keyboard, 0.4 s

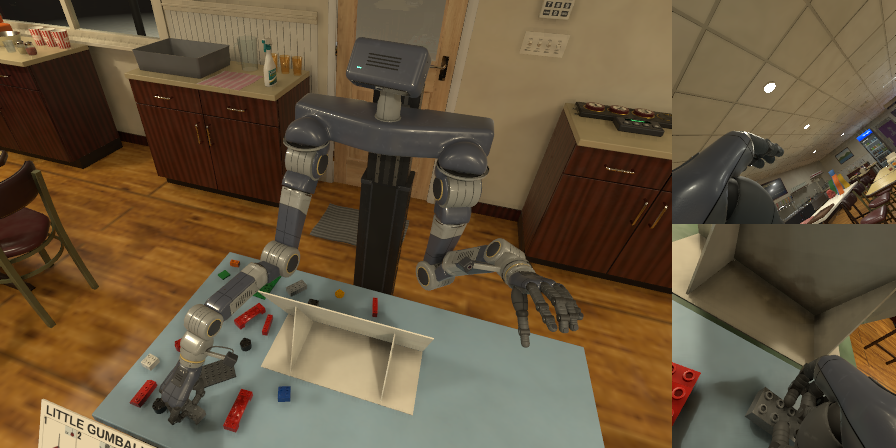R -334 940 453, 0 100 0, -49 0 -87, 7, tips 18 31 106, 18 63 107, 6 44 70, -10 40 62, -21 39 57. L 379 560 413, -5 37 -93, 2 93 37, 96, tips 15 12 123, 21 -106 124, 4 -106 125, -13 -107 122, -28 -104 102. Base. Camera 955, 2 61 79, 100 -3 0

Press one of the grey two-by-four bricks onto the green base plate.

R> r1 x7 thumb 0 -3 2 index -1 3 2 middle 0 0 -3 ring 0 0 -2 little -1 0 -2
